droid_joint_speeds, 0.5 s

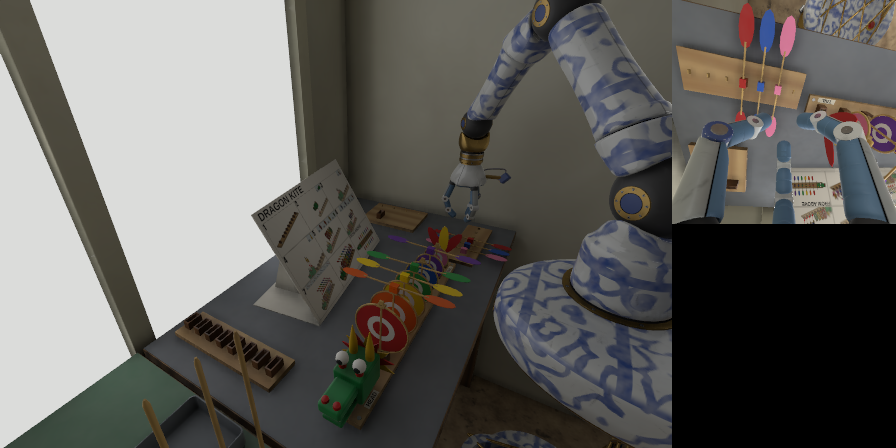R joints 41 39 -6 103 8 41 -122, 388 -323 141, -1 4 -100, 33 94 4, 34, tips 0 -25 147, 22 13 146, -22 13 147. Torso joints 571. Base. Camera 186 618 592, 50 -73 -46, -84 -55 -4

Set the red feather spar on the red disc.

[0.31, 0.44, 0.12, -0.40, -0.06, -0.01, -0.70, 0.76, 0.000, 0.000, 0.000, 0.000, 0.000, 0.000, 0.000, 0.000, 0.000, 0.001, 0.000, 0.000, 0.000]
